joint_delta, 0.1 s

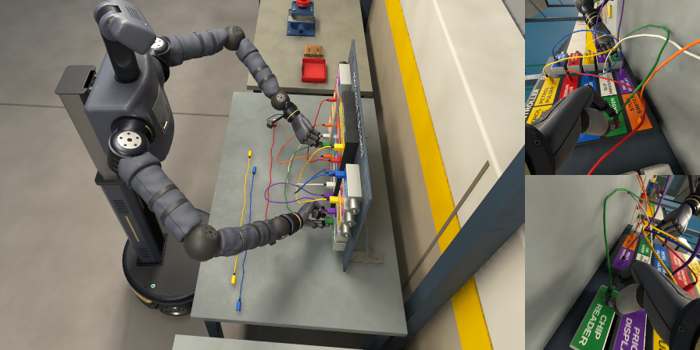R joints 71 49 -110 84 -84 -12 88, 661 -224 75, 90 -7 -44, 5 100 -6, 4, tips 17 34 124, 16 61 126, 6 45 63, -10 43 56, -22 42 51. L joints 79 39 -108 90 -22 -8 45, 659 80 142, 81 -9 -58, 2 99 -12, 0, tips 14 -36 126, 17 -52 126, 7 -44 64, -10 -43 57, -22 -42 52. Torso joints 742. Base. Camera 435 -960 1260, 0 62 -78, 100 -1 0

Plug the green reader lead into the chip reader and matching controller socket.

R501495501490488500514496t502535483i507464481m500500500r499500500l500500500 L500496502491501506501501t502487496i502512496m500500500r500500500l501501500
